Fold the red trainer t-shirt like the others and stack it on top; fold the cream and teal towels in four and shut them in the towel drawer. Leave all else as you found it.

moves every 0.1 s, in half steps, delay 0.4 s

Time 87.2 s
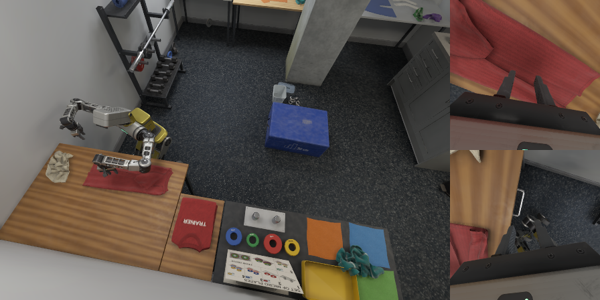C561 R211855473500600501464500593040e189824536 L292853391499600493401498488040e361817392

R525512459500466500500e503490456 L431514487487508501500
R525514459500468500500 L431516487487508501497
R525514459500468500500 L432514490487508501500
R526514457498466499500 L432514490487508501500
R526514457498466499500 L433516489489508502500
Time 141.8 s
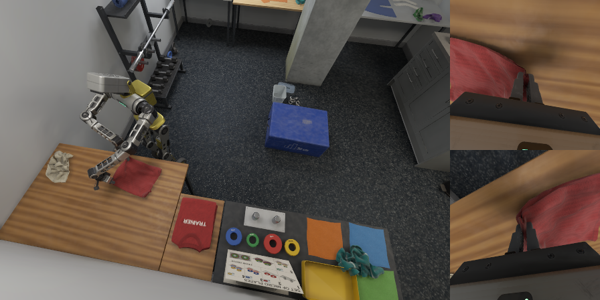C561 R310863426501597477594491466008e252794479 L293865378511599505406509533009e344793415

R504444501503500499500 L503444502
R504446501 L503444502
R503446502503498499500 L504442501503498499500
R503444502 L504444501
R504446501501500498500 L504444501
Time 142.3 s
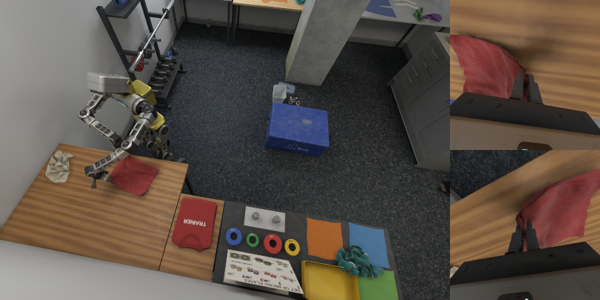C561 R310851426501598478594491466008e251786479 L294852378511599506406509534009e348785413

R504446501 L503442502501500498500
R504444501503500499500 L503444502
R503446502 L503444502503500499500
R497448505502498501500 L501446503502498501500
R491450506501498503500 L497450505501496503500
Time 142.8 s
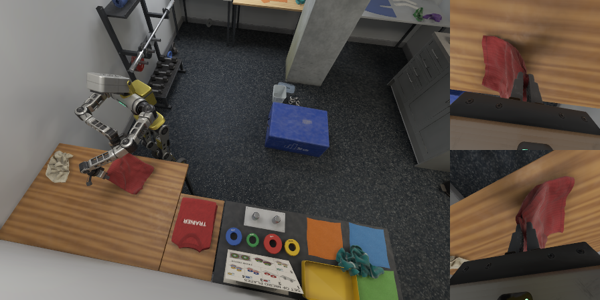C561 R311838426502598480594491467008e251781479 L295838378512599507406509533009e349779413

R488452507501498503500 L494450506
R488452507501496503500 L494452506502498501500
R490450508502496504500 L491452506502498504500
R489450509 L493452507502496504500
R490452508501498503500 L494450506501496503500
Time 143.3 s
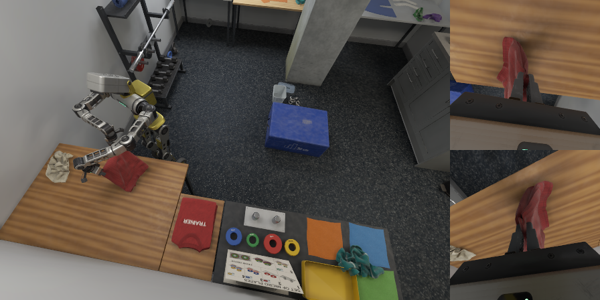C561 R311822427501598481594493468008e251772480 L295822379511599509405507532009e349772414

R488452507501496503500 L494450506501496503500
R488450507502496504500 L494450506
R487452508 L494452506501498503500
R490452508501498503500 L494450506502496504500
R488450507501496503500 L494450506502496504500
